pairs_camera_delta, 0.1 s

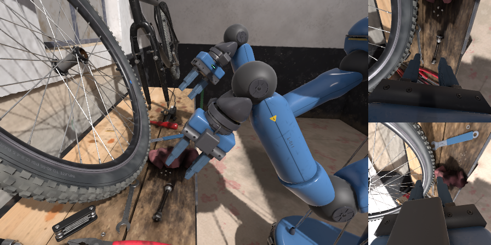R 10 -101 653, -67 73 11, 69 56 46, 33. L -7 92 442, -58 72 37, 80 60 8, 40. Camera 373, 3 -91 -41

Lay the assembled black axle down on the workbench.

done
